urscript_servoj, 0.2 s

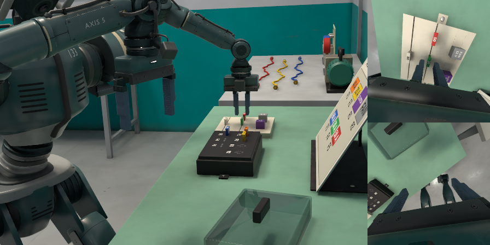R joints 107 13 -83 90 107 -101 79, 417 3 243, 0 0 -100, 0 -100 0, 110. L joints 34 121 -75 86 121 -59 77, 166 686 64, 0 0 -100, 90 44 0, 24. Torso joints 341. Base. Camera 1082 -652 486, -64 72 -27, 76 65 -6
servoj([1.8723, 0.2352, -1.4473, 1.5661, 1.8683, -1.7595, 1.3778]) # right
rq_move(0) # right
servoj([0.6018, 2.1057, -1.3080, 1.5081, 2.1199, -1.0361, 1.3458]) # left
rq_move(200) # left
set_torso([0.341])
set_base([0.000, 0.000, 0.0000])

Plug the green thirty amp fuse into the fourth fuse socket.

servoj([1.8723, 0.2339, -1.4476, 1.5647, 1.8682, -1.7597, 1.3776]) # right
servoj([0.6019, 2.0898, -1.3247, 1.5040, 2.1165, -1.0159, 1.3468]) # left
set_base([0.000, 0.000, 0.0001])
